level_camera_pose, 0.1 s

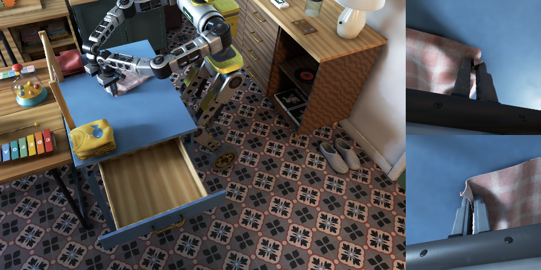R -520 1155 1361, 3 100 2, 67 -3 74, 5. L -443 1155 1275, 0 100 0, -67 0 -74, 10. Base. Camera 1949, 0 76 65, 100 0 0
R370789590503600502567497574005 L389789569500600500433500426010 B500500500

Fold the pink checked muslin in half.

R370790591504600502567496574006 L389789569500600500433500426005
